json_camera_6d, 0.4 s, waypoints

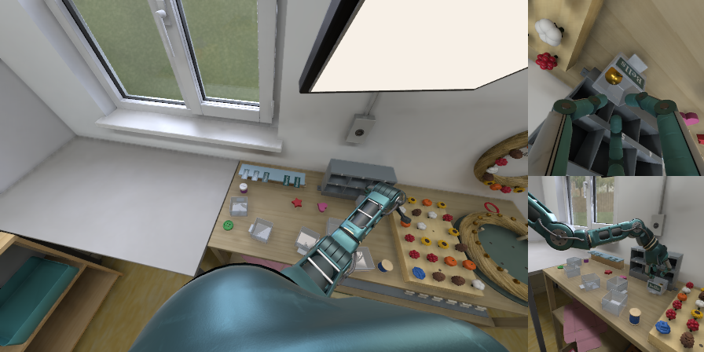R 455 102 774, 9 20 98, -100 5 8, 32, tips 0 -24 152, 21 12 152, -22 13 152. Base. Camera 765, 0 -62 -78
{"arm": {"position": [0.455, 0.102, 0.774], "rotation": [0.028, 0.978, -0.207, -0.996, 0.046, 0.080], "gripper": 0.032, "thumb": [0.000, -0.024, 0.152], "index": [0.021, 0.012, 0.152], "middle": [-0.022, 0.013, 0.152]}, "base": [0.000, 0.000, 0.000]}

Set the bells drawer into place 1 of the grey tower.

{"arm": {"position": [0.424, 0.112, 0.783], "rotation": [-0.160, 0.984, -0.077, -0.981, -0.150, 0.122], "gripper": 0.022, "thumb": [0.000, -0.019, 0.151], "index": [0.016, 0.009, 0.151], "middle": [-0.017, 0.010, 0.151]}, "base": [0.000, 0.000, -0.001]}
